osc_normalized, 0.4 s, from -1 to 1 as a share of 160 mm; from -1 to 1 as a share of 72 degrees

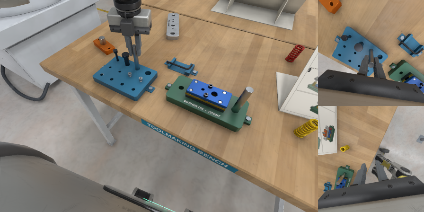R 279 -301 216, 1 0 -100, -91 -42 0, 27. L 496 251 98, 0 0 -100, 22 -98 0, 15. Base. Head 20 54. Camera 108 25 407, 55 20 -81, 34 -94 0

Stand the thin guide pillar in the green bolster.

[0.000, 0.000, 0.000, 0.000, 0.000, 0.000, 0.50, -0.008, -0.035, 0.197, 0.000, 0.000, 0.000, 0.99, 0.000, 0.000, 0.000, 0.000, 0.000]
